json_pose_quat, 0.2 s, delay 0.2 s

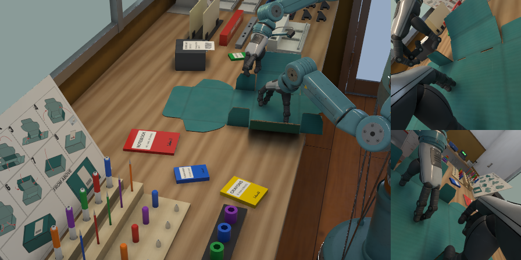R 544 -80 76, 8 19 -98, 36 91 21, 30, tips 16 16 107, 16 78 107, 6 43 75. L 459 24 16, 3 -2 -100, -64 77 -3, 96, tips 15 10 123, 21 -106 124, 4 -105 126. Base. Camera 471 1474 879, 14 -82 -55, -99 -17 1
{"right": {"position": [0.544, -0.080, 0.076], "rotation": [0.023, 0.187, 0.977, 0.104], "gripper": 0.030, "thumb": [0.016, 0.016, 0.107], "index": [0.016, 0.078, 0.107], "middle": [0.006, 0.043, 0.075]}, "left": {"position": [0.459, 0.024, 0.016], "rotation": [0.009, -0.341, 0.940, -0.014], "gripper": 0.096, "thumb": [0.015, 0.010, 0.123], "index": [0.021, -0.106, 0.124], "middle": [0.004, -0.105, 0.126]}, "base": [0.000, 0.000, 0.000]}

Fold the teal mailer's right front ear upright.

{"right": {"position": [0.452, -0.089, 0.086], "rotation": [0.007, 0.069, 0.992, 0.104], "index": [0.016, 0.077, 0.107]}, "left": {"position": [0.457, 0.026, -0.001], "rotation": [0.001, -0.341, 0.940, -0.004], "thumb": [0.016, 0.007, 0.123], "index": [0.021, -0.107, 0.124], "middle": [0.003, -0.111, 0.125]}, "base": [0.000, 0.000, 0.001]}
